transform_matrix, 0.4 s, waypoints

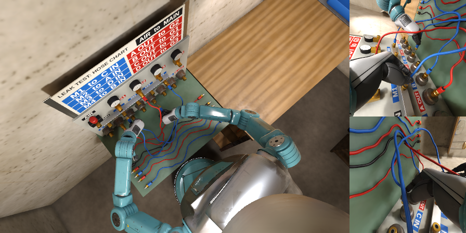R 522 -53 938, 70 -6 -71, -5 99 -14, 0, tips 14 37 126, 17 54 126, 6 44 67. L 548 118 1040, 56 10 -82, -16 99 2, 0, tips 12 -40 125, 17 -54 126, 6 -46 63. Base. Camera 236 106 2104, 19 -16 -97, -64 -77 0
right matrix: -0.708 -0.052 0.704 0.522 -0.133 0.989 -0.062 -0.053 -0.693 -0.138 -0.708 0.938; gripper: 0.000; thumb: 0.014 0.037 0.126; index: 0.017 0.054 0.126; middle: 0.006 0.044 0.067
left matrix: -0.815 -0.157 0.557 0.548 -0.121 0.987 0.102 0.118 -0.566 0.016 -0.824 1.040; gripper: 0.000; thumb: 0.012 -0.040 0.125; index: 0.017 -0.054 0.126; middle: 0.006 -0.046 0.063
base: 0.000 0.000 0.000

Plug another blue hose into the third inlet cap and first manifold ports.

right matrix: -0.709 -0.052 0.704 0.527 -0.134 0.989 -0.062 -0.050 -0.693 -0.138 -0.708 0.942; thumb: 0.016 0.051 0.122; index: 0.018 0.043 0.123; middle: 0.007 0.044 0.067
left matrix: -0.815 -0.156 0.559 0.553 -0.120 0.988 0.102 0.119 -0.568 0.016 -0.823 1.039; thumb: 0.018 -0.067 0.114; index: 0.021 -0.028 0.114
